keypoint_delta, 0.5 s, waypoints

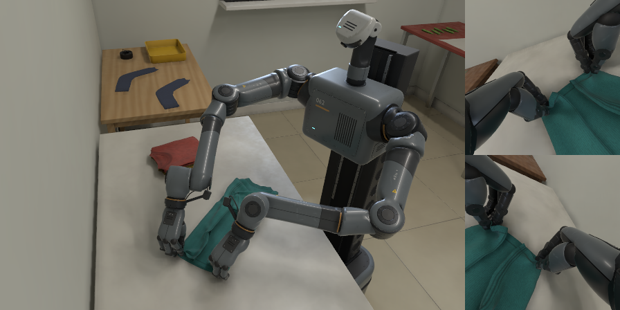R -145 872 723, 12 99 -1, -35 3 -94, 0, tips 16 40 125, 24 50 125, 6 53 125, -13 48 121. L -22 872 659, -10 99 9, 60 -1 80, 0, tips 16 -37 124, 24 -50 125, 6 -50 125, -13 -48 121. Base. Camera 1671, 1 58 81, 100 -2 0

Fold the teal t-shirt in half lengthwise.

R500496500502500504498500496t502518494i499491497m500494498r500500500 L500496500503500504497500496t502483494i499510496m500504498r500500500 B500500500
